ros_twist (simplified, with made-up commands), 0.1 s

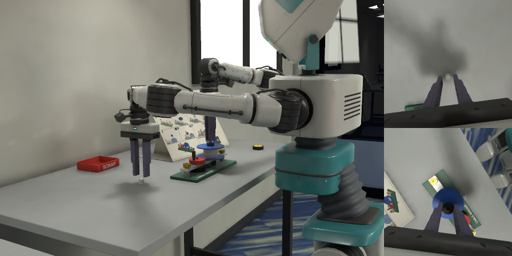R 448 -19 122, 0 0 -100, -78 62 0, 30. L 533 269 38, 0 0 -100, 100 8 0, 32. Base. Camera -409 1271 394, 58 -80 -15, -81 -59 -2

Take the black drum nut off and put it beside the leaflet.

right_twist: {linear: {x: 0.004, y: -0.003, z: 0.045}, angular: {x: -0.01, y: 0.01, z: -0.03}}
right_gripper: {position: 0.000}
left_twist: {linear: {x: -0.016, y: -0.030, z: 0.021}, angular: {x: 0.00, y: 0.00, z: 0.00}}
left_gripper: {position: 0.032}
cmd_vel: {linear: {x: 0.000, y: 0.000}, angular: {z: 0.00}}
